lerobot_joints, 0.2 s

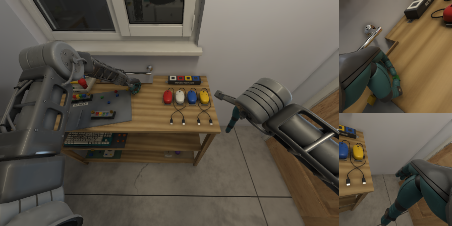R joints 97 16 -84 90 -119 87 -106, 578 39 236, 0 0 -100, 100 0 0, 96, tips 15 -12 123, 21 106 124, 4 106 125, -13 107 122. L joints -59 136 -13 69 43 15 109, 565 652 5, 0 0 -100, -96 -27 0, 3, tips 18 -33 107, 19 -57 108, 7 -44 67, -10 -41 59. Torso joints 388. Camera 216 49 625, 46 40 -80, 66 -76 0
{"right_j1.pos": 96.9, "right_j2.pos": 15.5, "right_j3.pos": -84.5, "right_j4.pos": 90.5, "right_j5.pos": -118.9, "right_j6.pos": 87.3, "right_j7.pos": -105.8, "right_grip.pos": 100, "right_thumb_x.pos": 14.9, "right_thumb_y.pos": -12.0, "right_thumb_z.pos": 123.1, "right_index_x.pos": 21.1, "right_index_y.pos": 105.6, "right_index_z.pos": 124.2, "right_middle_x.pos": 3.9, "right_middle_y.pos": 106.3, "right_middle_z.pos": 125.3, "right_ring_x.pos": -12.5, "right_ring_y.pos": 106.7, "right_ring_z.pos": 121.6, "left_j1.pos": -58.6, "left_j2.pos": 135.8, "left_j3.pos": -13.4, "left_j4.pos": 69.4, "left_j5.pos": 42.6, "left_j6.pos": 14.7, "left_j7.pos": 109.2, "left_grip.pos": 3, "left_thumb_x.pos": 17.9, "left_thumb_y.pos": -32.7, "left_thumb_z.pos": 107.2, "left_index_x.pos": 18.7, "left_index_y.pos": -57.4, "left_index_z.pos": 108.2, "left_middle_x.pos": 6.6, "left_middle_y.pos": -43.8, "left_middle_z.pos": 67.1, "left_ring_x.pos": -9.8, "left_ring_y.pos": -40.6, "left_ring_z.pos": 59.0, "t1.pos": 387.9}

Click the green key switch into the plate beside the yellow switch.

{"right_j1.pos": 96.9, "right_j2.pos": 15.5, "right_j3.pos": -84.5, "right_j4.pos": 90.5, "right_j5.pos": -118.9, "right_j6.pos": 87.3, "right_j7.pos": -105.8, "right_grip.pos": 100, "right_thumb_x.pos": 14.9, "right_thumb_y.pos": -12.0, "right_thumb_z.pos": 123.1, "right_index_x.pos": 21.1, "right_index_y.pos": 105.6, "right_index_z.pos": 124.3, "right_middle_x.pos": 3.9, "right_middle_y.pos": 106.3, "right_middle_z.pos": 125.3, "right_ring_x.pos": -12.6, "right_ring_y.pos": 106.7, "right_ring_z.pos": 121.6, "left_j1.pos": -53.0, "left_j2.pos": 137.8, "left_j3.pos": -18.1, "left_j4.pos": 73.4, "left_j5.pos": 42.6, "left_j6.pos": 14.7, "left_j7.pos": 111.1, "left_grip.pos": 0, "left_thumb_x.pos": 17.9, "left_thumb_y.pos": -37.8, "left_thumb_z.pos": 104.7, "left_index_x.pos": 19.6, "left_index_y.pos": -51.6, "left_index_z.pos": 105.2, "left_middle_x.pos": 6.6, "left_middle_y.pos": -43.8, "left_middle_z.pos": 65.0, "left_ring_x.pos": -9.8, "left_ring_y.pos": -41.7, "left_ring_z.pos": 56.8, "t1.pos": 388.0}
